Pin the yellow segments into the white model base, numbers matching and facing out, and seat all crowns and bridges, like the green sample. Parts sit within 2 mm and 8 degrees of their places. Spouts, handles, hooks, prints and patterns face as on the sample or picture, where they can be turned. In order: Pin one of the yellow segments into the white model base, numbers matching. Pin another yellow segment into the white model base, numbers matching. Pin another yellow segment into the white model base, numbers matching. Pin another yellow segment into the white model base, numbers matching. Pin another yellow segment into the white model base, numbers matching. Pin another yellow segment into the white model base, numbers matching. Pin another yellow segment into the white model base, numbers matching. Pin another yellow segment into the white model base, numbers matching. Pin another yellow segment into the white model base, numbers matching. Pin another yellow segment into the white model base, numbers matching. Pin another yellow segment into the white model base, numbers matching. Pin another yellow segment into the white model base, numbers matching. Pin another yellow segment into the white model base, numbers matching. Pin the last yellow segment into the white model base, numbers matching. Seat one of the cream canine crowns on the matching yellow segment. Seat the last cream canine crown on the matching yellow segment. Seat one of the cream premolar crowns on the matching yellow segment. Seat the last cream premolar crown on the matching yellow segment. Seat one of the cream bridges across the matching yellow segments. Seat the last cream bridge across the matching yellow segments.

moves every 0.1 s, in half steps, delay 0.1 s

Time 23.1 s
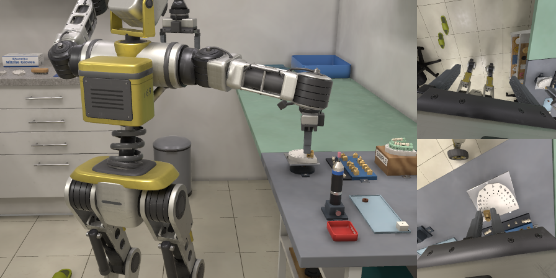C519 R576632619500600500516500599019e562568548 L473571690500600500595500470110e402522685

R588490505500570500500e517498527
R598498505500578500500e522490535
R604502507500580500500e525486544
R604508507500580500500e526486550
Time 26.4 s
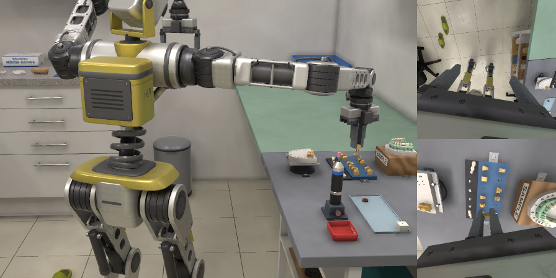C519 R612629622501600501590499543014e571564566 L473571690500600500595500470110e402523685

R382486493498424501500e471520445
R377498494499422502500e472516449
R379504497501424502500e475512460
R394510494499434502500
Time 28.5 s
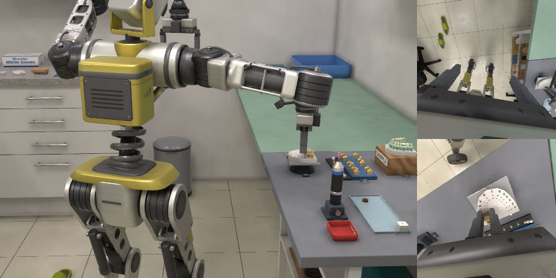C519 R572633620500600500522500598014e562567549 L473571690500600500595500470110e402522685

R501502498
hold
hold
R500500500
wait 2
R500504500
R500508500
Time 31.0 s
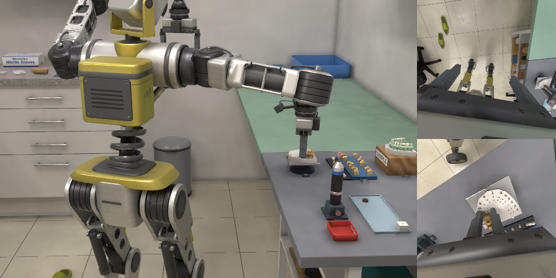C519 R572637620500600500522500598019e563567550 L473571690500600500595500470110e402522685

R500488500e497510497
R500466500
R515458498500514500500
R543470495500538500503
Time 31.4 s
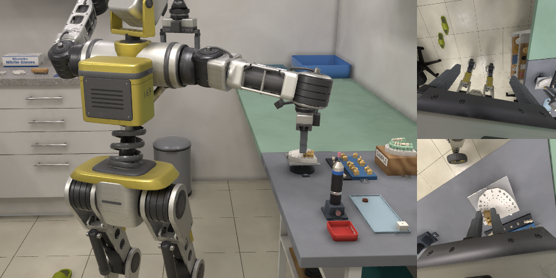C519 R573632620500600500523500597019e562568549 L473571690500600500595500470110e402522685

R568486495500560500500
R580494495500572500500
R585502492500574500500e512498518
R587506492500576500500e514504524
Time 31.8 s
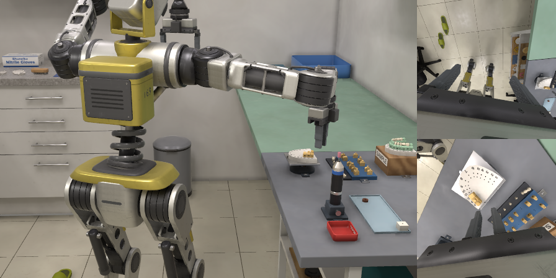C519 R588629618500600500565500576022e563567550 L473571690500600500595500470110e402522685

R586514494500576500500
R585524494499576498500
R570532492499570498500
R551538495501558498500
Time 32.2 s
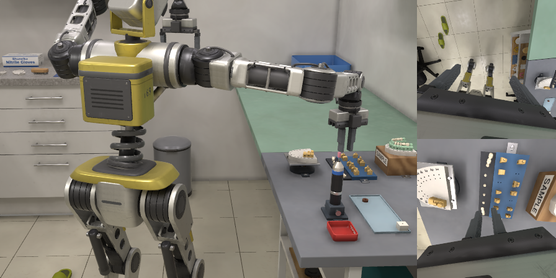C519 R606633617499600500596501528022e567566557 L473571690500600500595500470110e402522685

R530540496501540498500
R513534499501518498500
R502522501
hold
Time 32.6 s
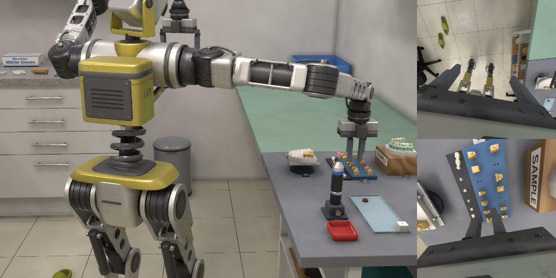C519 R612640617500600500600500504022e569565562 L473571690500600500595500470110e402522685

hold
hold
R500516500
R500530500
R498530499
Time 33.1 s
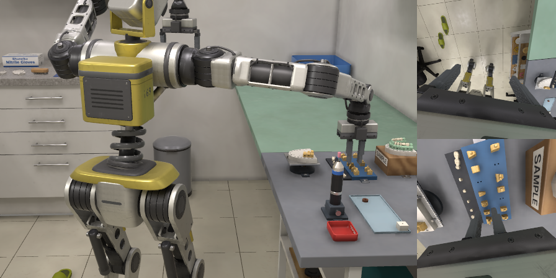C519 R612642617500600500600500504022e569565562 L473571690500600500595500470110e402522685

R500520500
R500510500
hold
hold
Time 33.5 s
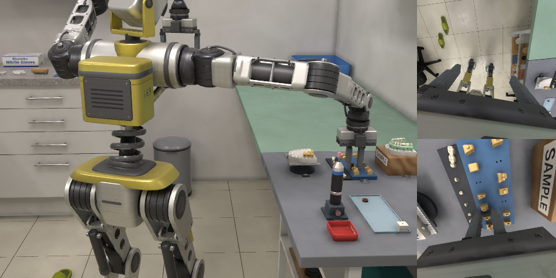C519 R612647617500600500600500504022e570564564 L473571690500600500595500470110e402522685

R500500500499500502494
hold
hold
R500500500501500498494
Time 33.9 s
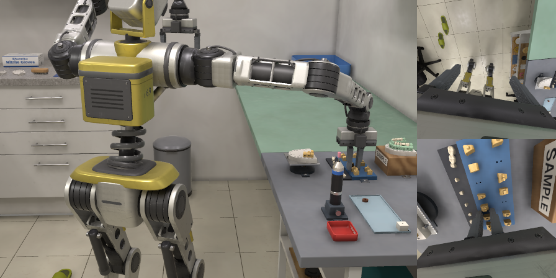C519 R612647617499600500600501504016e570564565 L473571690500600500595500470110e402522685

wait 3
R500500500500500500495
hold
hold
R500482500
R498462499500496500500
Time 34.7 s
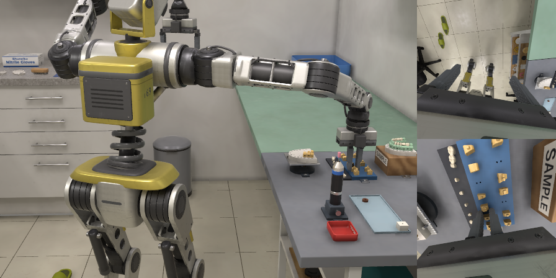C519 R612647617500600500600500504014e570564564 L473571690500600500595500470110e402522685

R489442501500476500500
R475428502498452501500e487510472
R451428506498438501500e481518464
R427438509500432500500e481516464
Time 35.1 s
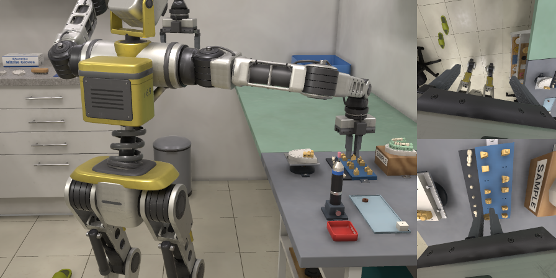C519 R609635617500600500597500523014e568565559 L473571690500600500595500470110e402523685

R408460511500428500500
R398482510499428502500
R394496511499428502500
R396502509499430502500
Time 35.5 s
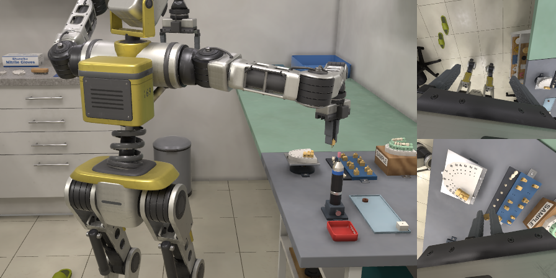C519 R590625619501600500572499569014e564568551 L473571690500600500595500470110e402522685

R411508509499440502500e494504492
R430516508499452502500e498506499
R459526506499472502500
R487532501
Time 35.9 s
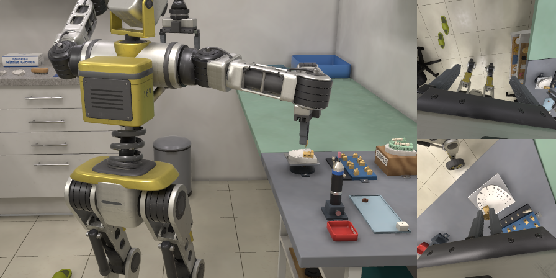C519 R571627620501600500534500594014e562568549 L473571690500600500595500470110e402523685

R498530499
R500522500
hold
hold
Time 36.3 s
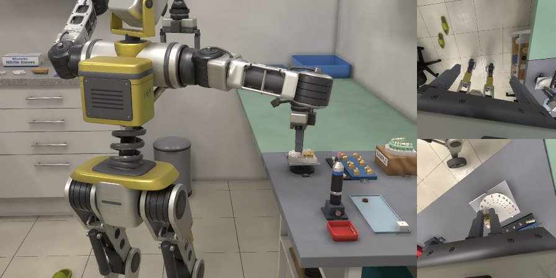C519 R569633620500600500530500595014e563568549 L473571690500600500595500470110e402522685

R500500500
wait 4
R502500501
R504502499
R504502499
hold
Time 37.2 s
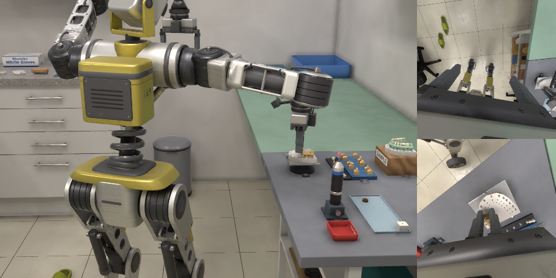C519 R570633621500600500530500595014e563568549 L473571690500600500595500470110e402522685

hold
R500506500
R500510500
hold
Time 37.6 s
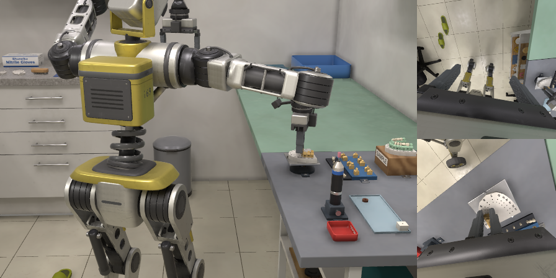C519 R570634620500600500530500595014e563567549 L473571690500600500595500470110e402522685

hold
hold
R500510500
R500516500
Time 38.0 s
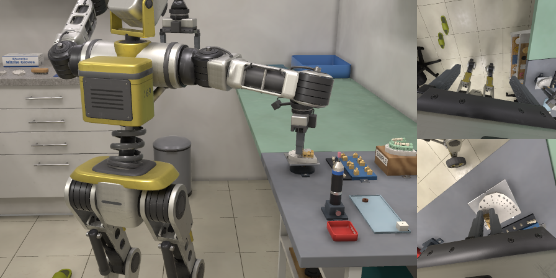C519 R570635620500600500530500595014e563567550 L473571690500600500595500470110e402522685

R500516500
R500516500
hold
hold
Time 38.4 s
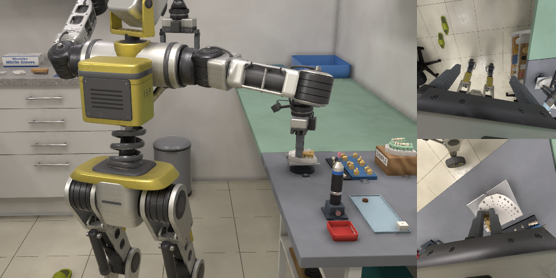C519 R570637620501600500530500595014e563567550 L473571690500600500595500470110e402522685

R502504501
R502500501
R502498501
hold
hold
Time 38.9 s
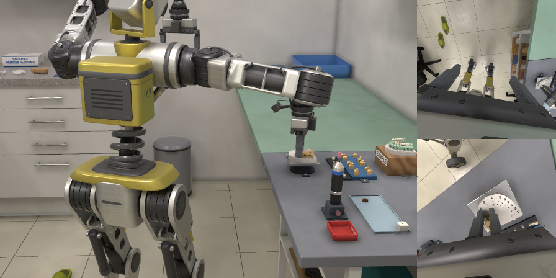C519 R570637620500600500530500595014e563567550 L473571690500600500595500470110e402523685

R502498501500500500510
R500498500500500500506
hold
R500500500
R500488500
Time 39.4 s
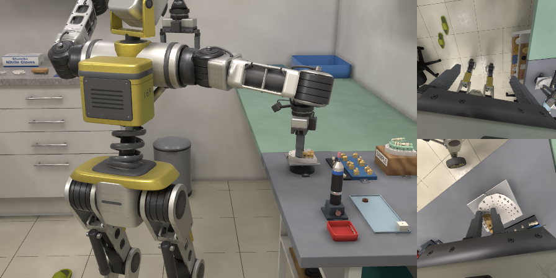C519 R570637620500600500530500595020e563567550 L473571690500600500595500470110e402522685

R500468500
R519460497500514500500e494512492
R556470490500536500500
R587484484500554500500
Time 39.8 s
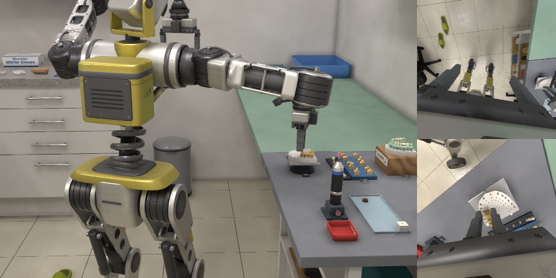C519 R572631620500600500534500594020e562568549 L473571690500600500595500470110e402522685

R605494478500566500500
R611500478500570500500
R613502479499572498500e517496527
R613510479499572498500e520498534
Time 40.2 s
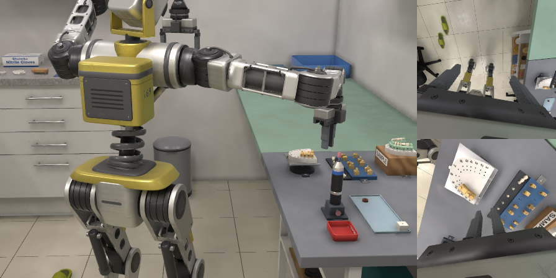C519 R593629616499600500573500568020e563567551 L473571690500600500595500470110e402522685

R613520479501572498500e524492544
R598532481501566498500e524488548
R572546486499554498500
R543546493499536498500
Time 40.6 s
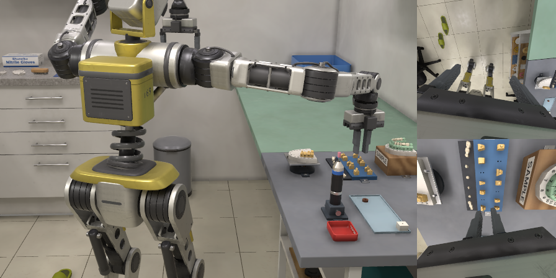C519 R617633612499600500598501521020e568566560 L474571690500600500595500470110e402522685

R518536496501516498500
R502522499
R500510500
R499502502500500500500
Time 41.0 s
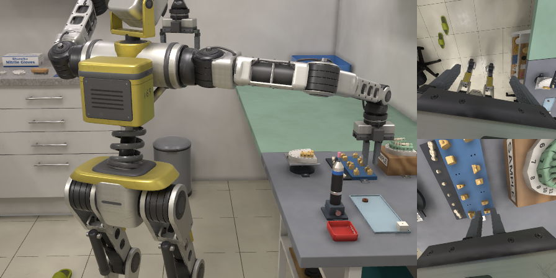C519 R623641611500600500600500504020e570565566 L473571690500600500595500470110e402523685

R500500500
hold
R500508500
R500524500
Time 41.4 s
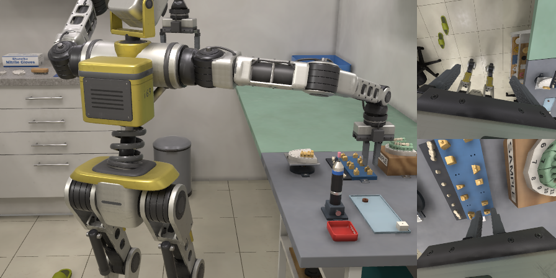C519 R623641611500600500600500504020e571564566 L473571690500600500595500470110e402523685

R500530500
R500524500
R500514500
R500506500
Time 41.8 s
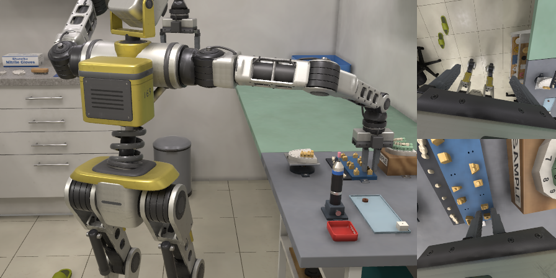C519 R623647611500600500600500504020e571564568 L473571690500600500595500470110e402523685

hold
hold
R500500500500500500494
hold
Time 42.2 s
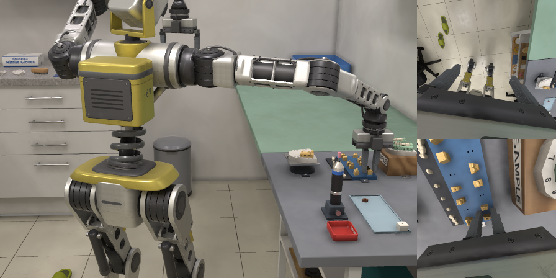C519 R623647611500600500600500504018e571564568 L473571690500600500595500470110e402523685

R500500500500500500495
hold
R500500500500500500495
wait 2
R500482500
R498462499500498500500
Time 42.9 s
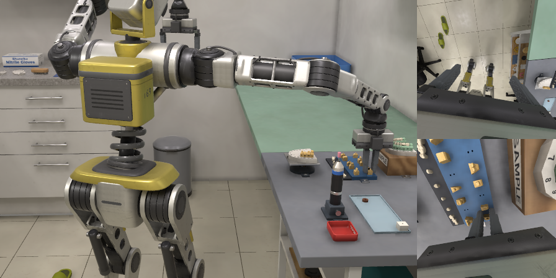C519 R623647611500600500600500504014e571564568 L473571690500600500595500470110e402523685

R489442501500482500500
R476428506500464500500
R449428511500454500500
R425438517500450500500
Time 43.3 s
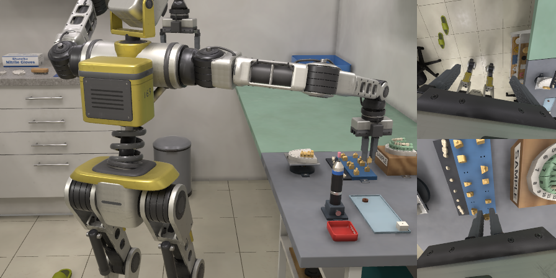C519 R620635612500600500598500518014e569565562 L473571690500600500595500470110e402523685

R406460518499448502500
R395482520498446501500
R392496523499446502500e483510473
R392500525499446502500
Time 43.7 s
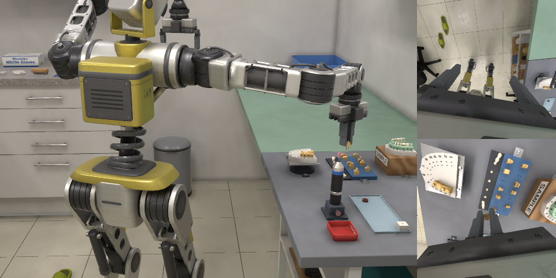C519 R601625615501600500584499554014e565566553 L473571690500600500595500470110e402523685

R390502522499446502500
R393504521499448502500
R408510519501456502500
R427516516499464502500e504502507
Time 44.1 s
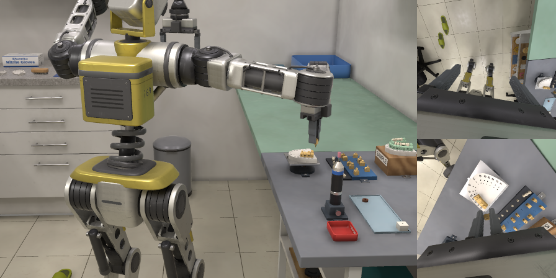C519 R577625620501600500556499583014e562567549 L473571690500600500595500470110e402522685

R459526508499480502500
R487532503
R498530499
R500522500
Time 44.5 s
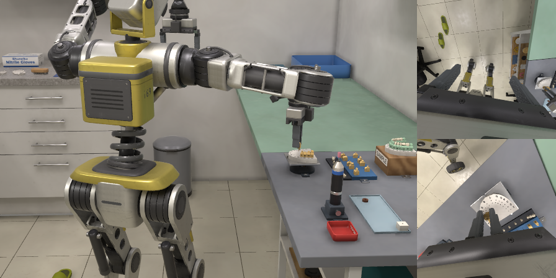C519 R568630622501600500541500591014e563566550 L473571690500600500595500470110e402523685

hold
hold
R500500500500498500500
hold
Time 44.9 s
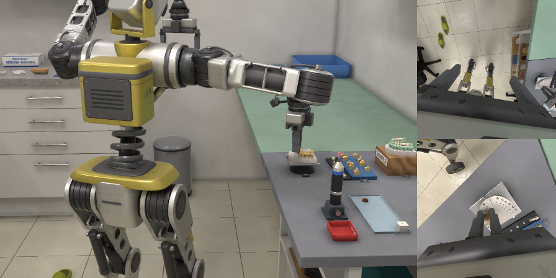C519 R567633622500600500541500591014e563566550 L473571690500600500595500470110e402523685

hold
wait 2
R502500501
R504502499
hold
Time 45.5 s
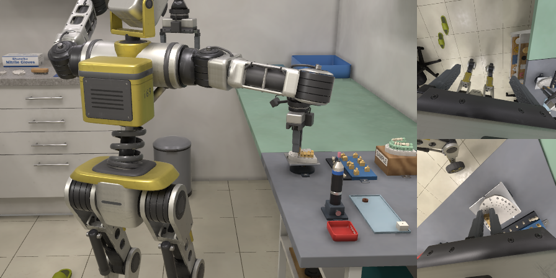C519 R568633622500600500541500591014e563566550 L473571690500600500595500470110e402523685

hold
hold
R500504500
R500510500
hold
